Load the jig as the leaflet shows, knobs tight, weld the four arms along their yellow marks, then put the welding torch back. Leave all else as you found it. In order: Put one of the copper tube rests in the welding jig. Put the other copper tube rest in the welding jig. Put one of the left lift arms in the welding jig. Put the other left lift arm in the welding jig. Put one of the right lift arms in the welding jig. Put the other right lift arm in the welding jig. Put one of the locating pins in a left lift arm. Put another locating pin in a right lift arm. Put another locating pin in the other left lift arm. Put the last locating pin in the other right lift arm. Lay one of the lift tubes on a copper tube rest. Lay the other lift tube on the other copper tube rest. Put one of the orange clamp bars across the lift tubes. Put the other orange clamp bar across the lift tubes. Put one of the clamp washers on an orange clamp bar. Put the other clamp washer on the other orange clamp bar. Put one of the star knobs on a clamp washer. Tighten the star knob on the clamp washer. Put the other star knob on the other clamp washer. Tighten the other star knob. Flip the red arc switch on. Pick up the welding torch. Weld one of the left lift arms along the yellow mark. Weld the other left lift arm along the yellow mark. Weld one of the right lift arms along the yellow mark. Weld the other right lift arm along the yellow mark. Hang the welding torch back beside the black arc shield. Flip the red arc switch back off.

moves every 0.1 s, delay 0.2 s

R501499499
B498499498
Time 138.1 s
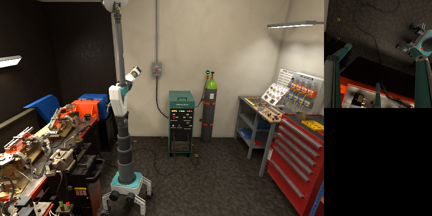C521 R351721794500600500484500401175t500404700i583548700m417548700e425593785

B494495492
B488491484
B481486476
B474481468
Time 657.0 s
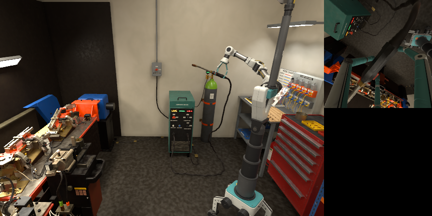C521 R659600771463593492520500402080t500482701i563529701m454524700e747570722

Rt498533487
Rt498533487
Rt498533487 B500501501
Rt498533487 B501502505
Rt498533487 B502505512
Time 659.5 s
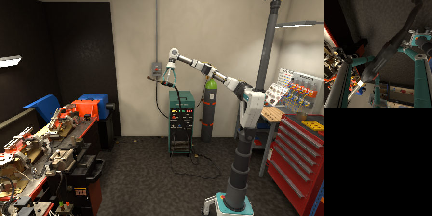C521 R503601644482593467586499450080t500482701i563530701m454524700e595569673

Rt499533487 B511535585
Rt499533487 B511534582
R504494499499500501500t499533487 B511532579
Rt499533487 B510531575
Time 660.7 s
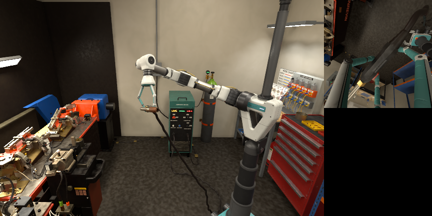C521 R482600496504593463600499509080t500482701i561533701m452522700e539570576

Rt498533487 B504509524
Rt498533487i489483500m523473494 B503507516
R503494503t498533487i488486501m522471494 B502504509
Rt498533487 B502500502
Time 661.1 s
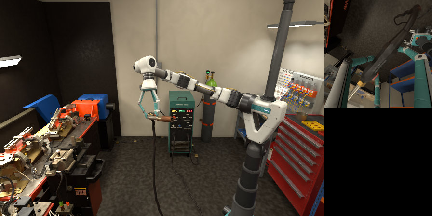C521 R486600476507593463598499518080t500482701i563529701m454524700e537570563

Rt498533487 B505497495
Rt498533487 B511493487
Rt498533487 B518489480
Rt498533487 B524484473
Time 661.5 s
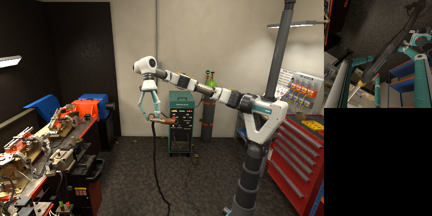C521 R485600475507593463598500518080t500482701i563530701m454524700e535570563

Rt498532487 B530480467
Rt498532487 B536476461
Rt498533487 B542473455
Rt498533488 B546470449
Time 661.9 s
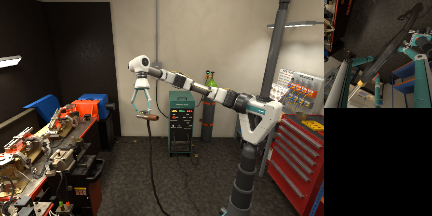C521 R469600489504593463600500509080t500482701i563530701m454524700e526570574

Rt498532487 B550467444
Rt498533487 B554464440
Rt498533487 B557461437
Rt498532487 B559459434
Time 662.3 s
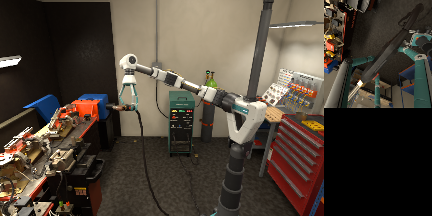C521 R444600516498593462600500494080t500482701i563530701m454524700e512570593

Rt498532487 B561458432
Rt498533487 B562458431
Rt498533488 B563457431
Rt498533487 B562457431
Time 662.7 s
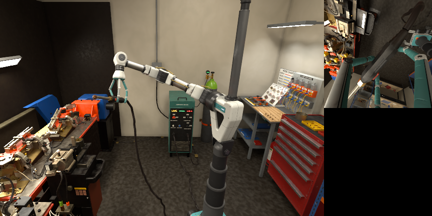C521 R420600552492593463597500478080t500482701i563530701m454524700e502570613

Rt498533487 B561458431
R504494499500499500500t498532487 B560459433
R505493498t498532487 B558461436
Rt498532487 B555463439
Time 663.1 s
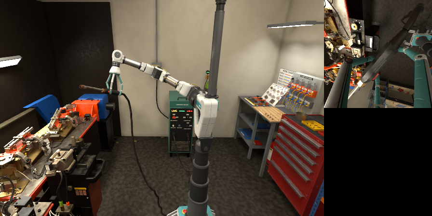C521 R399601604484592465590499457080t500482701i563531701m454524700e492570648

Rt498532487 B551465443
Rt498533487 B548468447
Rt498533487i488484500 B543471452
Rt498532487 B538475458
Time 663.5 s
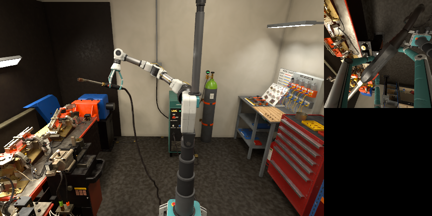C521 R391601646479593469582499442080t500482701i563531701m453524700e489570673

Rt498533487 B533479464
Rt498533487 B527483470
Rt498533487 B521487477
Rt498533487 B514491485
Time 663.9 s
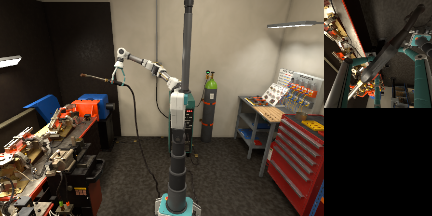C521 R390601676475593471574499433080t500482701i563531701m453524700e490569689

Rt498533487 B508495492
Rt498533487 B504498497
Rt498533487 B507499498
Rt498533487 B513498496
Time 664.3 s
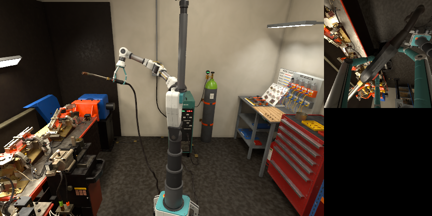C521 R390600686474593472572499430080t500482701i562531701m453524700e491569694

Rt498532487 B521496494
Rt498532487 B529494492
Rt498533487 B537493490
Rt498533487 B543491487
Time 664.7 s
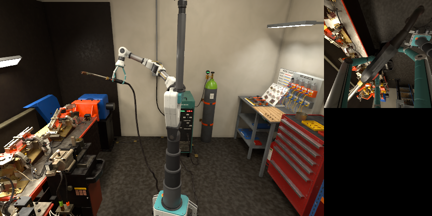C521 R386600689474593473571500429080t500482701i562531701m453524700e485569698

Rt498533487i489483501 B549490486
Rt498533487 B554489484
Rt498533487 B559489483
Rt498532487 B564488482
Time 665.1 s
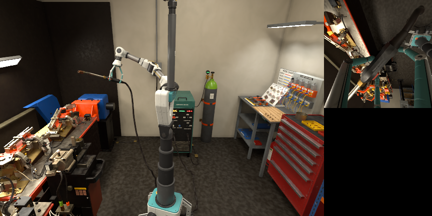C521 R374600704473593474568499427080t500482701i563531701m453524700e473570709

Rt498533487 B568487481
Rt498533487 B570486480
Rt498533487 B572485479
Rt498533487 B574485479
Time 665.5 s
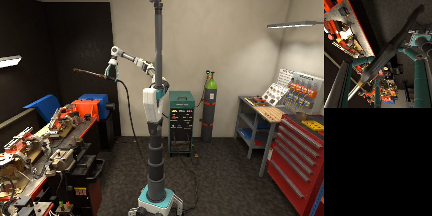C521 R357600724472593476564499423080t500482701i563531701m453524700e456570724

Rt498533487 B574485479
Rt498533487 B574485479
Rt498533487 B573485479
Rt498533487 B571486479
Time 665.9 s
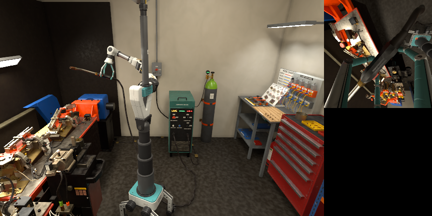C521 R340600749470593477559499419080t500482701i563531701m453524700e439570743

Rt498533487 B568487480
Rt498533487 B565487481
R503493496t498533487 B561488483
Rt498533487 B556489484
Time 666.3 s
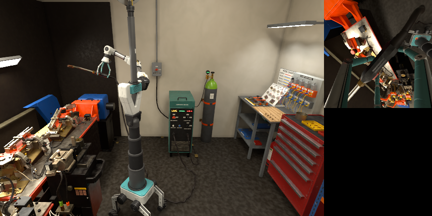C521 R325600774469593479554499416080t500482701i563531701m453524700e423570761

Rt498533487 B550490485
Rt498533487 B545491487
Rt498533487 B538492489
Rt498533487 B531494491
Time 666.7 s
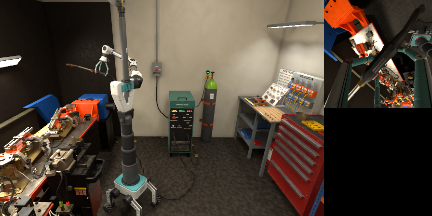C521 R314601793468593480550499414080t500482701i563531701m453524700e413569776

Rt498533487 B524496493
Rt498533487 B517497496
Rt498533487 B509498498
Rt498533487
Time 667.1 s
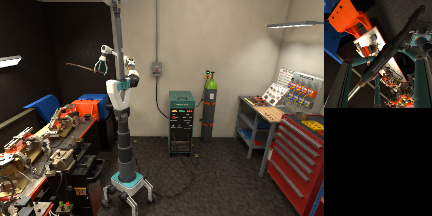C521 R309601804468593481548499412080t500482701i563531701m454524700e408569782

Rt498533487
Rt498533487
Rt498533487
Rt498533487
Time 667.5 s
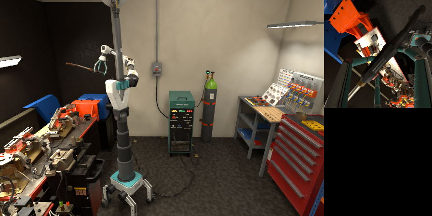C521 R308600805467593481548499412080t500482701i563531701m454524700e407569784

Rt498533487
Rt498533487
Rt498533487
Rt498533487
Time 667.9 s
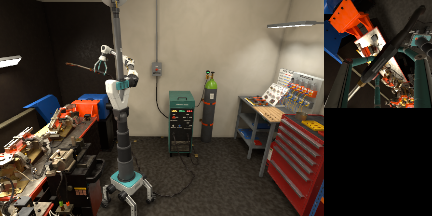C521 R308600805468593481548499412080t500482701i563531701m453524700e407569784

Rt498533487
Rt498533487
Rt498533487
Rt498533487
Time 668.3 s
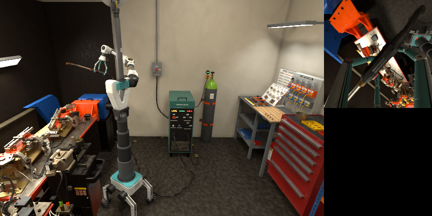C521 R308600805467593481548499412080t500482701i563531701m453524700e407569784

R502494497t498533487
R502497497t498533487e495505500
R502503497t498533487e494513500
R502511497t498533487e494523501
R502518497t498533487e494531501
R502525497t498533487e494537502
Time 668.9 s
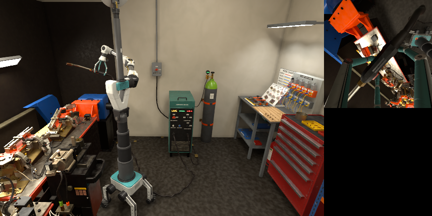C521 R308603805468593481548499412080t500482701i563531701m453524700e406573784

R502531497t498533487e496541503
R502532497t498533487e496540502
R502528497t498533487e496538501
R501526497t498533487e495536501
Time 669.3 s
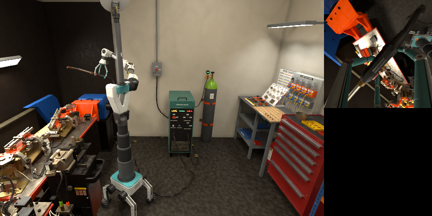C521 R308613805468593481548499412080t500482701i563530701m454524700e406585785

R502525497t498533487e495535501
R501526497t498533487e495536501
R501526497t498533487e495536502
R501525497t498533487e495535502
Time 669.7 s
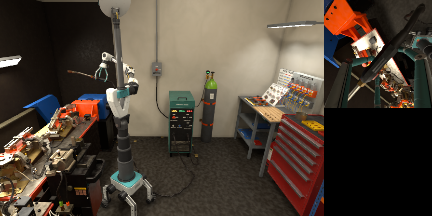C521 R308624805468593482548499412080t500482701i563530701m454524700e405596785

R502525497t498533487e495535502
R502525497t498533487e496535502
R502525497499500501500t498533487e495536503
R502523497t499533487e495535502
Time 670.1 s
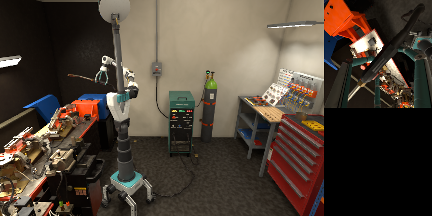C521 R308634805468593482548499412080t500482701i563530701m454524700e405607786

R502517497t499533487e493532502
R502510497t499533487e493524502
R502501497t499533487e495515501
Rt499533487m521472494e497506500
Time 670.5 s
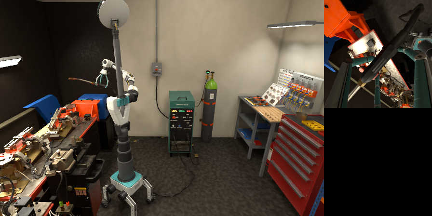C521 R308642805468593481548499412080t500482701i563530701m454524700e403618787

Rt499533487
Rt499533487
Rt499533487
Rt499533487
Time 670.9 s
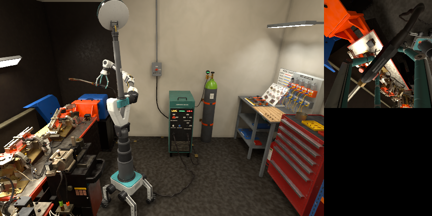C521 R308642805468593481548499412080t500482701i563530701m454524700e403619787

Rt499533487
Rt499533487
Rt499533487
R498496493500499501500t499533487
R493498487500497501500t499533487
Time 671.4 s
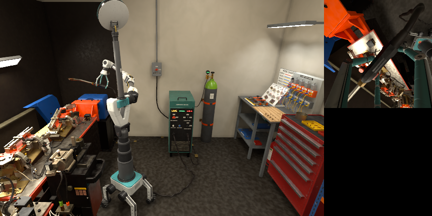C521 R308642805468593481548499412080t500482701i563530701m454524700e403619787

R486501479500495500500t499533487
R480504472501493500500t499533487
R474506466501491499500t499533487
R469509461501489499500t499533487
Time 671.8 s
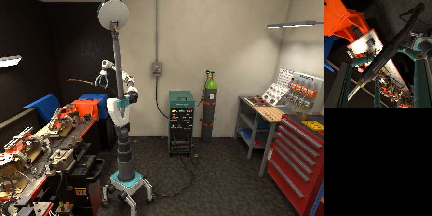C521 R306644801469593481551499414080t500482701i563530701m454524700e400620786

R464511455501488498500t499533487
R460513451502487498500t499532487
R459512450502486498500t499533487
R461511451502486498500t499533487
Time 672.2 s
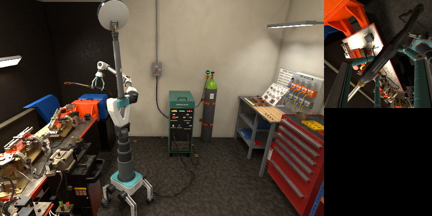C521 R295648790474594479561499421080t500482701i563530701m454524700e390620783

R461512451501486498500t499533487i488484500
R461513451501487498500t499533487
R463515451501487498500t499533487
R467515451502487498500t499533487
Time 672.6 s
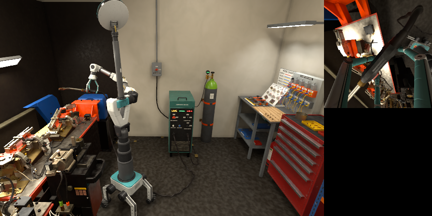C521 R282654775481596478572499431080t500482701i562530701m453524700e376621776

R474519450503487498500t499533487
R479523448504486499500t499533487
R486527448505486499500t499533487m522472494
R492529448506487500500t499533487
